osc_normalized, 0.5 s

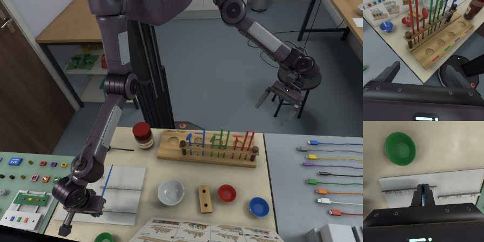R 186 -653 63, -5 -1 -100, -87 -50 5, 5. L 542 -8 157, -24 -66 -71, -94 34 0, 110. Base. Camera 623 -640 831, -41 49 -77, 82 57 -9

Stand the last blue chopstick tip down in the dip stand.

[0.068, -0.048, 0.527, -0.532, 0.112, 0.094, 1.00, 0.000, 0.002, 0.000, 0.000, 0.000, 0.000, -1.00, 0.000, 0.000, 0.000]
